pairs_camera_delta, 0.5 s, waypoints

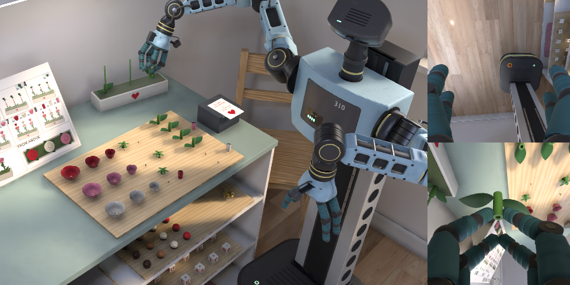R -231 -260 1940, -45 86 25, 63 50 -60, 7, tips 19 -12 131, 19 11 131, -19 7 130, -19 -7 130. L 230 175 1328, -8 79 61, -64 -50 58, 112, tips 19 66 131, 19 -66 131, -19 -66 131, -19 66 131. Base. Camera 2012, 8 -79 -61

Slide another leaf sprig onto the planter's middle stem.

R: position x=-58 y=-79 z=+69 rotation rx=-2.5 ry=+25.8 rz=+20.1 grip=-7 thumb thumb_x=+0 thumb_y=+3 thumb_z=-1 index index_x=+0 index_y=-6 index_z=-2 middle middle_x=+0 middle_y=-2 middle_z=-1 ring ring_x=+0 ring_y=+2 ring_z=-1 | L: position x=+0 y=+0 z=+0 | base forward=+0 left=+0 turn_left=+0.0
